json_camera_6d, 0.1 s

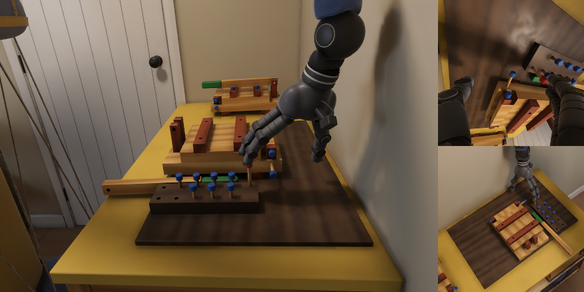R 141 17 642, -20 75 63, -96 -3 -27, 151, tips 0 -88 177, 15 84 179, -15 86 179. Base. Camera 394, -8 -91 -40
{"arm": {"position": [0.141, 0.017, 0.642], "rotation": [0.179, 0.662, -0.728, -0.963, -0.035, -0.269], "gripper": 0.151, "thumb": [0.000, -0.088, 0.177], "index": [0.015, 0.084, 0.179], "middle": [-0.015, 0.086, 0.179]}, "base": [0.000, 0.000, 0.000]}

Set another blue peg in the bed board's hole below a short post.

{"arm": {"position": [0.140, 0.008, 0.639], "rotation": [0.078, 0.662, -0.746, -0.981, -0.083, -0.176], "gripper": 0.152, "thumb": [0.000, -0.091, 0.177], "index": [0.015, 0.091, 0.179], "middle": [-0.015, 0.092, 0.178]}, "base": [0.000, 0.000, 0.000]}
